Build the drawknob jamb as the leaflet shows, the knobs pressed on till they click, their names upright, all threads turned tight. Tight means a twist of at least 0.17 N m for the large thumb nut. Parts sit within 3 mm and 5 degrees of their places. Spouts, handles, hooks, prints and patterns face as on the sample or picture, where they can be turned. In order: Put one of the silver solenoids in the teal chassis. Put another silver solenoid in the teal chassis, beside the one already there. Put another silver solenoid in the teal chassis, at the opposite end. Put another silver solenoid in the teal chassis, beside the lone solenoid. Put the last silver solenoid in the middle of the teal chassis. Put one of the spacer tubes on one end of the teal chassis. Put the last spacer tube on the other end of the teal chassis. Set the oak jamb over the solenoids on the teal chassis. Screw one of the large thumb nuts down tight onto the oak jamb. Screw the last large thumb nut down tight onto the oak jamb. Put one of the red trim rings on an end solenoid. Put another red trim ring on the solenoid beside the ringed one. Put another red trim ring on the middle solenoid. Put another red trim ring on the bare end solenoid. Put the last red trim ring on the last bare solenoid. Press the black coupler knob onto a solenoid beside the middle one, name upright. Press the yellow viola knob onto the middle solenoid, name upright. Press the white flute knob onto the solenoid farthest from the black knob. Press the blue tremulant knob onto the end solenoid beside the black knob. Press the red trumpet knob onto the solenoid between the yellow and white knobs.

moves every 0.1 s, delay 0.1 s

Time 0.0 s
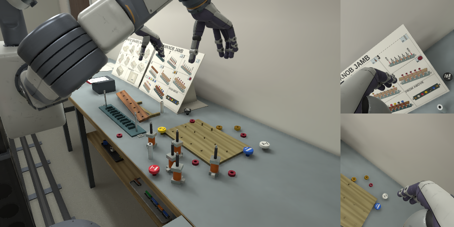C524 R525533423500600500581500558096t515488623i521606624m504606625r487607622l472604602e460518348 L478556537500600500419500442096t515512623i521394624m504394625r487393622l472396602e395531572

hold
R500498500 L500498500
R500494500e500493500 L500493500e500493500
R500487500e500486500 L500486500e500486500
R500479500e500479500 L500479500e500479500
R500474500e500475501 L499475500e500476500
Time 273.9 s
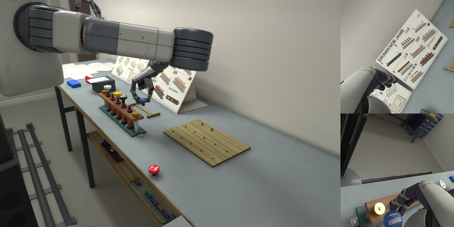C524 R469587486500600500402500521027t515525624i525567626m507567625r490543556l478542551e511525404 L391518596500600500401500487096t515512623i521394624m504394625r487393622l472396602e304510564

R463498517500489500500
R474506511500494500500
R487508506500498501500
R495506502
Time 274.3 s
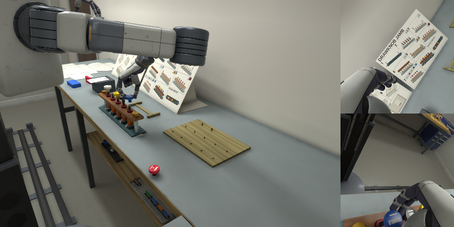C524 R456587492500600500400500507027t515525624i525567626m507567625r490543556l478542551e512526419 L391518597500600500401500487096t515512623i521394624m504394625r487393622l472396602e304510564

hold
hold
hold
hold
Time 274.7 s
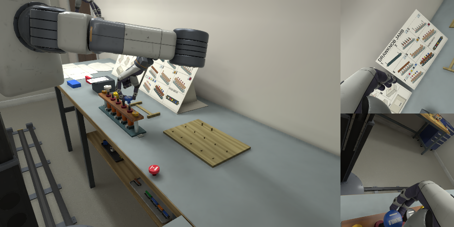C524 R456588492500600500400500507027t515525624i525567626m507567625r490543556l478542551e511527421 L391518596500600500401500487096t515512623i521394624m504394625r487393622l472396602e304510564

R500501500499503500500
R501502501498506501500
R501504501
R501505501
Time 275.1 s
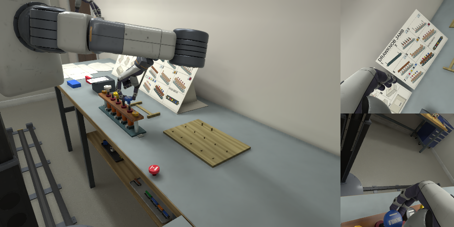C524 R456589492499600498401499512027t515525624i525567626m507567625r490543556l478542551e511528420 L391518596500600500401500487096t515512623i521394624m504394625r487393622l472396602e304510564

R500506500
R500506500
Ri496481494
hold
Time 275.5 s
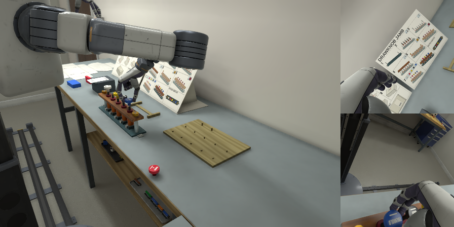C524 R456591493499600498401499513027t515525624i525567626m507567625r490543556l478542551e511529420 L391518596500600500401500487096t515512623i521394624m504394625r487393622l472396602e304510564

R500500500
Rt505531488i498480493
hold
R500502500t505541481i497475490m499481492
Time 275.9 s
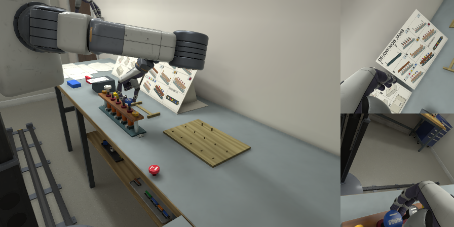C524 R456591493499600498401499513027t516525624i524567626m506567625r490543556l478542551e511529420 L391518596500600500401500487096t515512623i521394624m504394625r487393622l472396602e304510564

R500506500500498500500t505543480i496474490
R500510500t505543479m499481491
R500514500
R500517500
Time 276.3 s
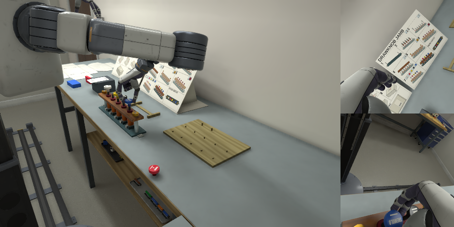C524 R456592493499600499401499511026t516526624i523567626m506566624r490543556l478542551e511529421 L391518596500600500401500487096t515512623i521394624m504394625r487393622l472396602e304510564

R501520500
R501521500
R501521500
R501516500i498476491m500482493e499503502
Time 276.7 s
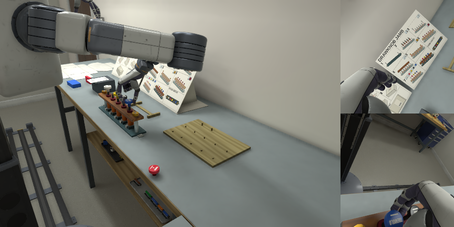C524 R455593493499600499401499511026t516525624i522566625m506565623r490543556l478542551e511530421 L391517596500600500401500487096t515512623i521394624m504394625r487393622l472396602e304510564

R502508500
R502502500
R501498499
R501497499
